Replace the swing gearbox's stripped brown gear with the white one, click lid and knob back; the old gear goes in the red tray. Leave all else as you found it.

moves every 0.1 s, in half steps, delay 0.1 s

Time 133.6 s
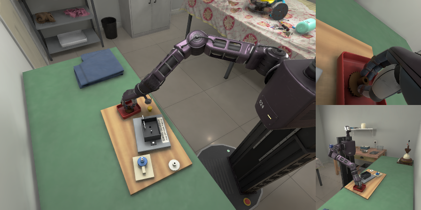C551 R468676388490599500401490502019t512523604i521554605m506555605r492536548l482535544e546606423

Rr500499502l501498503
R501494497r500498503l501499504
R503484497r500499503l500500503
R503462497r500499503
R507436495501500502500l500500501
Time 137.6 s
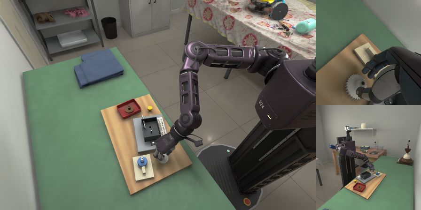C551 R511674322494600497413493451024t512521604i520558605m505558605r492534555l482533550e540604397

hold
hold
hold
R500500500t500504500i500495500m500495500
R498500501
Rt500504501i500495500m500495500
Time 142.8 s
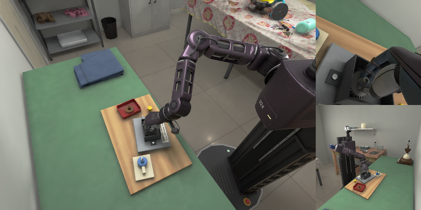C551 R497669349496600503401496511006t512529604i520547605m505548606r491536547l482536543e541596404

Rt500498500i500502500m500502500
Rt500496500i500504500m500504500
Ri500504500m500504500
Rm500503500
Rt500500499i500503500m500502500r500500501l500498502
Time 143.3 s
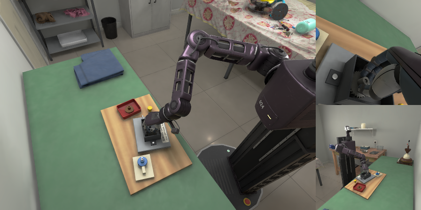C551 R497669349496600503401496511014t512525605i520551605m505552606r491536547l482536543e541596404

Rr500498505l501497503
R502494499t501500500m500501499r500499504l500499503
R502484499l500500502
R500466496r500500502l500500501
R501448491l500500501
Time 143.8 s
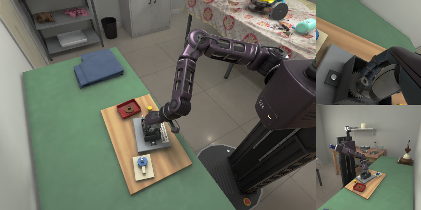C551 R497667349496600503401496511017t513524604i520554605m505554605r491535552l481534547e542595404

R497444477r500500502l500500501
R491456456r500500502l500500501
R485476431499500498500l501500501
R480490409r500500502l501500501
R477498401497500497500l500500501
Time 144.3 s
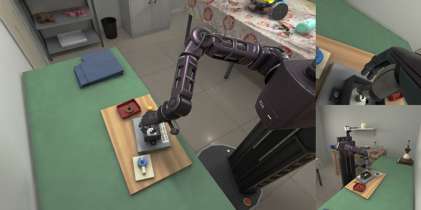C551 R494658337497600503401497511017t513524604i520554605m505554605r492534554l482533548e541592394

R478498399l500500501
R481500411496500500500r500499501l500500501
R485504426
R489512453
R495520476e502532478
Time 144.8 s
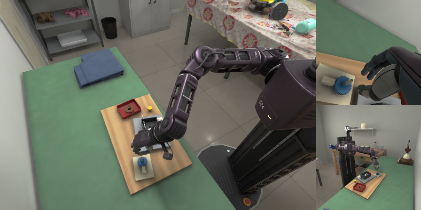C551 R489658319498600501401498511017t513524604i520554605m505554605r492534556l482533549e542597377

R499520492e498532496
Re498518501
hold
hold
hold
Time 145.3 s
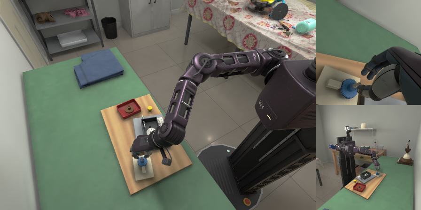C551 R489661317498600500401498511017t513524604i520554605m505554605r492533556l482533549e542602374

R502512499t500498500i500502500m500502500e499516503
R504526498499500498500e498534505
R504540498e496544502
R502542499
R502538499e501544502
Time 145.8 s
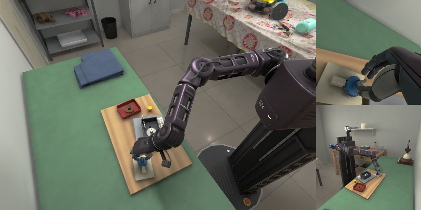C551 R489667317499600500401499511021t513523604i520556605m505556605r492533556l482533549e542607375

R502526499e502538504
R502516499e502522499
Re501504497
hold
hold
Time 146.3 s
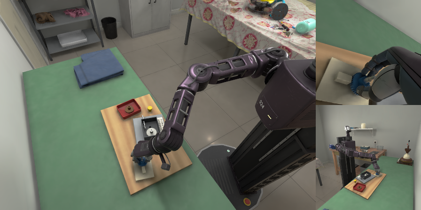C551 R489672316499600500401499511021t513522605i520556605m505556605r492533556l482533549e542613374

hold
Rt500506500i500494500m500496500l501499501
hold
Ri500494500m500496500
Rt500505500i500494500m500495500
Rt500501500i499498500m500499500
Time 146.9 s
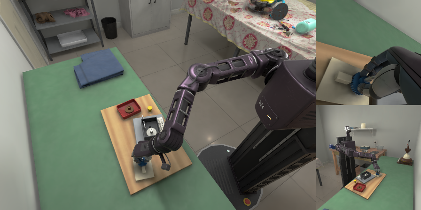C551 R489672316499600500401499511012t513527605i520550606m505553605r492533556l482533550e542613374

Rt500507498i499497499m500498499r500500499l500500499
Rt501513495i498495497m500496497r500500497l500500498
Rt501514495i499494497m500495497
R504492498t501510497i499495498m500495498r500500497l501500498
R504482498t501509497l501500498e499498503
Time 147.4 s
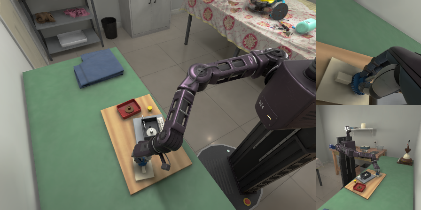C551 R489672316499600500401499511009t513529604i520549605m505552605r492533554l482533549e542613374

R503464501r500500498e498488512
R502444506r500500498l500500498e494462511
R505428517
R509418537r500500498l500500498e496408538
R511430565e500396558
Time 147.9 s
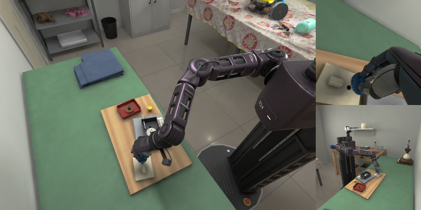C551 R489660318499600500401499511009t513529604i520549605m505552605r492533551l482533546e541603379

R515452589t502511497i499494498r500501498l500501498e503416585
R519478605t502512496m499494498e504450600
R519490609500498500500t502513495i498493497m499493497e511454601
R520498606r500501499l500501499e515466595
R519498600t501514495i498492497m500492497e518478592
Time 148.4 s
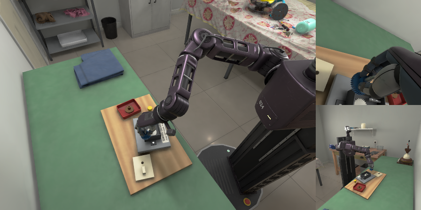C551 R493652341498600500401498510008t513529604i520549605m505552605r492534549l482534543e543587402

R516506582i499492498e515496574
R510520556t501511497i499493498m500494498r500501499l500501500
R508532529
R504536509i499494498e496528510
R503534501t501512496r499501499e493532503
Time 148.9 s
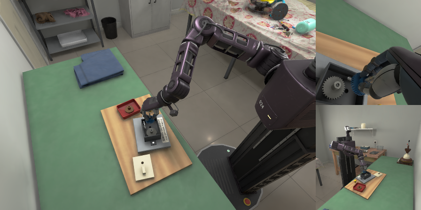C551 R496656357498600500401498510009t513529604i520548605m504552605r492535547l482535543e545589414

R502530499e494526500
R502522499
hold
hold
hold
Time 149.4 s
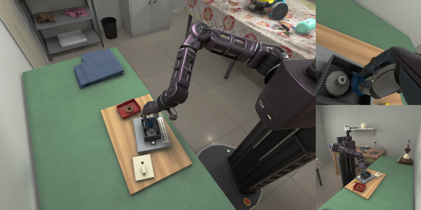C551 R496662357498600500401498510008t513529604i520548605m504552605r491536547l481535543e544593414

R503502497503500501500
R502504495505500502500
R502510495
R501512497
R502514499
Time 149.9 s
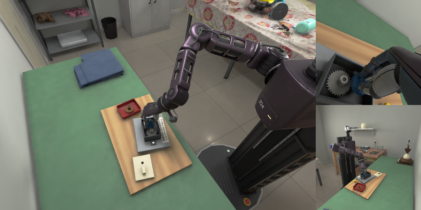C551 R496663357497600502401497510008t513529604i520548605m504552605r491536547l481535543e543593412

R502514499
R504516498
R503516497
hold
R502502499
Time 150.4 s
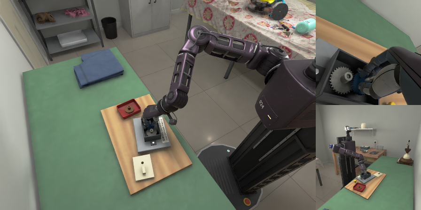C551 R496667357497600502401497510008t513529604i520548605m504552605r491536547l481535543e543596412

R502500499
hold
hold
Rt500506498i499497499m500497498
Rt501500500i500499500m500499500
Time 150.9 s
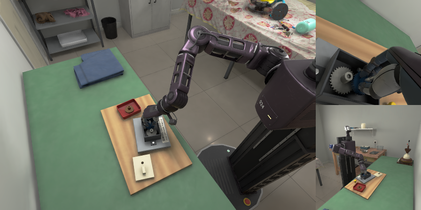C551 R496667357497600502401497510009t513529604i520548605m504552605r491536547l481535543e543596412

Rt500498500i500502500m500502500
Rt500496500i500504500m500504500
Ri500504500m500504500
Ri500504500r500500501
Ri500504500m501500500l500500502
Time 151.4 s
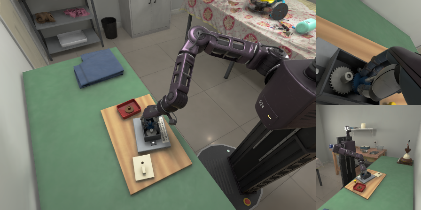C551 R496668357497600502401497510017t513524604i521552605m504556605r491536547l481535543e543596412

Rt500499500r500498505l500498504
R502492499r500499503l501498505
R502482499r500499505l501499503
R502464499r500499504
R501446497r500499504l500500501
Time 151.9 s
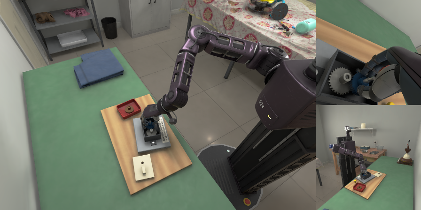C551 R496664357497600502401497510019t512523604i520556605m505556605r491534553l482534548e543594412

R502442488r500500502l500500501
R500454474498496501500l500500501
R497474450496490500500i499500500l500500501
R493490425493486499500
R492498406493482499500
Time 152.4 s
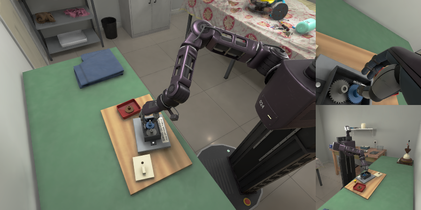C551 R495655351497600500400498506019t512523604i520556605m505556605r491534555l482533549e544590411

R492498395491480499500
R491498389489478500500
R492500391489480500500
R491504393489480500500
R491512400489480500500
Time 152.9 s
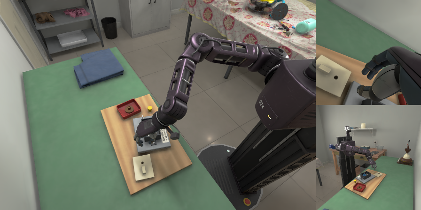C551 R492656325499600492401499489019t512523604i520556605m505556605r491534555l482533549e541594394

R493530414491484499500
R497550439494488500500
R498556464
R500546485498496501500
R503528497
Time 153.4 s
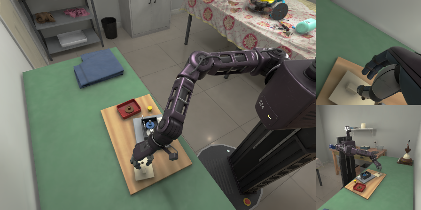C551 R490665309501599487402498479019t512523604i520556605m505556605r491534555l482533549e541603380

hold
hold
hold
R500508500
R500520500
R502532499
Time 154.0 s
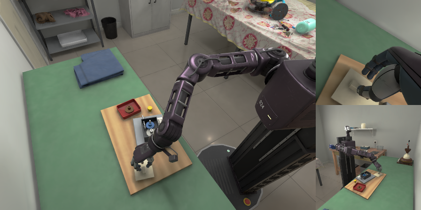C551 R491668309501599486402498478019t512523604i520556605m505556605r491534555l482533549e541606379

R504536498
R504532498
R502524499
R502514499
hold
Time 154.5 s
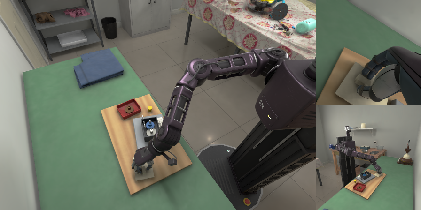C551 R491676309501599487402498478019t512523604i520556605m505556605r491534555l482533549e541611378

hold
hold
Rt500504500i500495500m500495500l501499501
hold
Rt500504500i500494500m500495500
Rt500504500i500494500m500495500
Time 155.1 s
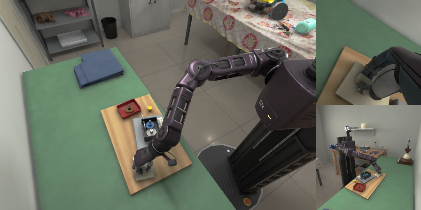C551 R491676309501599486402498478011t513527604i520551606m505551605r491534555l482533550e541611378

Rt500500501i500494500m500495500
Rt500504499i500498499m500499499
Rt501513496i499496498m499497498r500500498l500501498
Rt502521491i498493496m499494496l500500498
R502492499t503521492i498490496m499491496r500500497l501500498
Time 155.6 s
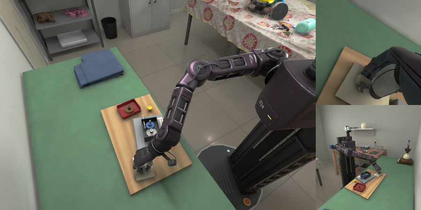C551 R490676309501599487402498478008t512529604i520549605m505550605r491534554l482533549e541611378

R502482499t503520492i498488496m500490495l501500498
R502466499r500500498
R502450499r500500498l500500498
R505432507r500500498l500500498
R505412517e499438529
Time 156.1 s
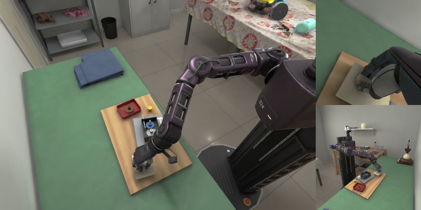C551 R491669309501599486402498478007t512529604i520548606m506549605r492534551l482533546e541608379

R510410539r500500498l500501498e499434550
R513420564e502438573
R516440586500502500500e506448593
R518464603r500501499l500501499
R521484610
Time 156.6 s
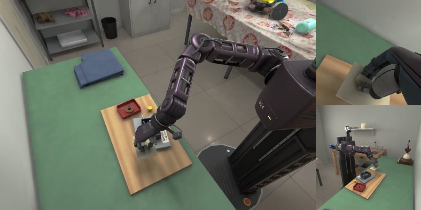C551 R493650325500599486402497479007t512529604i520548606m506549605r492534549l482534544e541592398

R520496613
R519502600
R516506582r500501499
R512512556
R508520529
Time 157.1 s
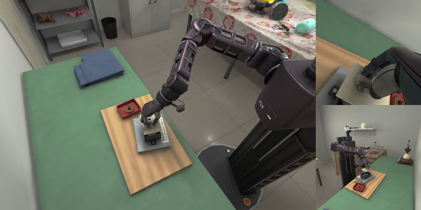C551 R497651348500599486402497479007t512529604i520548606m506549605r492535548l482535543e546591419

R504520509
R502512499
hold
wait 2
R502500499498502501500
R501502497496506502500
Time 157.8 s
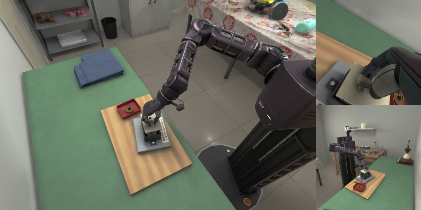C551 R498654349501599486402498479007t512529604i520548606m506549605r492535547l482535543e546593421

R501504497497508503500
R501506497497506503500
R501508497
R502512499
R502518499500502500500
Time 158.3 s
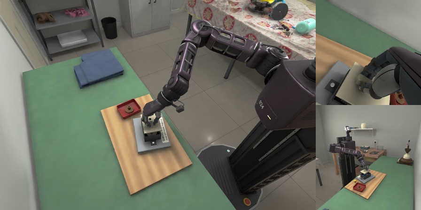C551 R497655349498599484402496483007t512529604i520548606m506549605r492535547l482535543e546595421

R504522498
R501524497
R501524497
R502522499
R504516498
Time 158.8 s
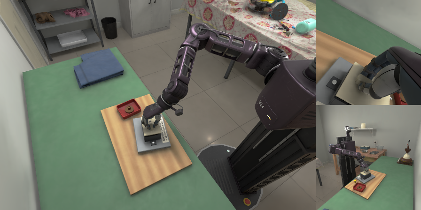C551 R497660349498599484401496484007t512529604i520548606m506549605r492535547l482535543e545598420

R502508499
hold
hold
R502510499t504520492i498489495r500501499
R504516498
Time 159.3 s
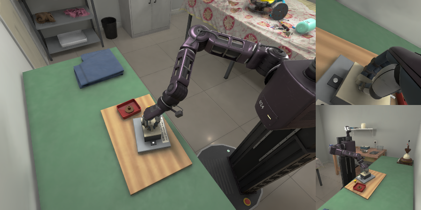C551 R497662349498599484401496484007t512529604i520548606m506549605r492535547l482535543e545599420

R504522498
R502526499
R501524497
R502524499t502520492i498489496
hold
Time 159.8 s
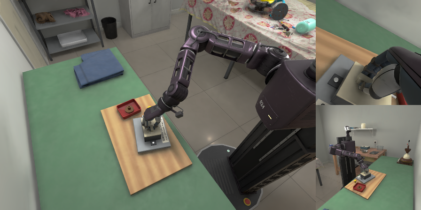C551 R497663349497599483401495484007t513529604i520549605m506549604r492536547l482535543e545600420

hold
R502516499
R501508497
R501502497
R501496497
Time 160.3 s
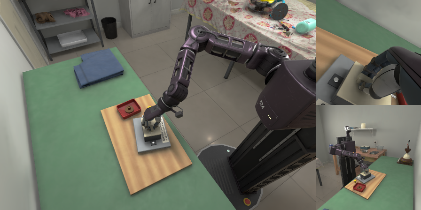C551 R497663349498599484401495484007t513529604i520549606m506550604r492536547l482535543e545600420

Re500492500
hold
R502498499
hold
hold
